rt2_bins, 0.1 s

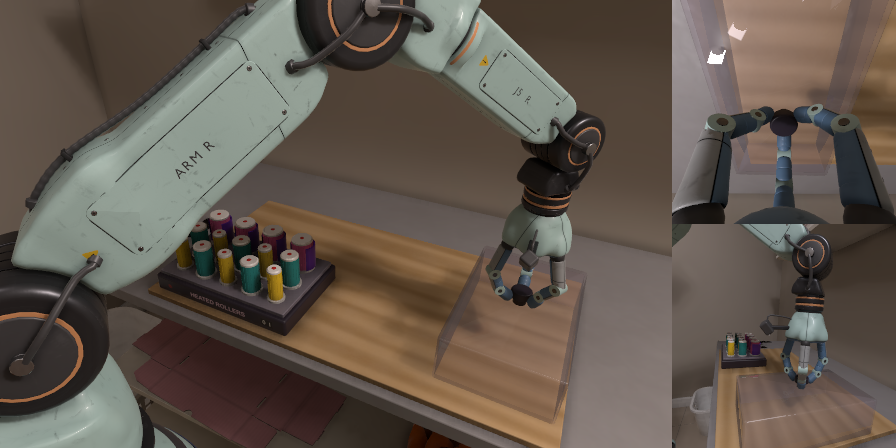R 407 -428 112, 0 0 -100, 62 79 0, 26, tips 0 -21 146, 18 10 145, -18 10 145. Base. Camera -234 -344 578, 81 27 -51, 32 -95 0

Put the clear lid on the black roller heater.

0 128 128 132 127 129 127 236 128 128 128 128 128 128 128 128 128 128 128 128
